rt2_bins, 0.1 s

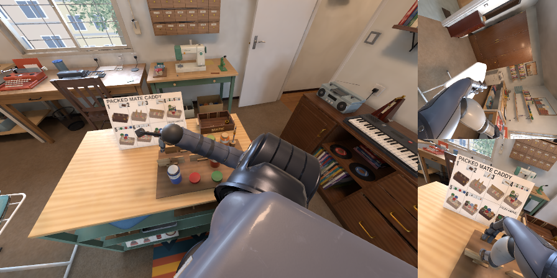R 509 -293 161, 24 24 -94, 70 -71 0, 20, tips 15 30 124, 24 64 125, 6 64 125, -10 40 66, -21 39 59. L 555 337 573, 96 -23 17, -28 -86 42, 96, tips 15 12 123, 21 -106 124, 4 -106 125, -13 -107 122, -28 -104 102. Base. Head -57 47. Camera 94 -66 675, 37 -56 -74, -83 -55 0

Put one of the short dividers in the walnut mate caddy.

0 128 128 125 128 128 128 203 128 128 128 128 128 128 128 128 128 128 128 128 128 128 128 128 128 128 128 128 128 0 128 128 128 128 128 128 128 128 128 128 128 128 128 128 128 128 128 128 128 128
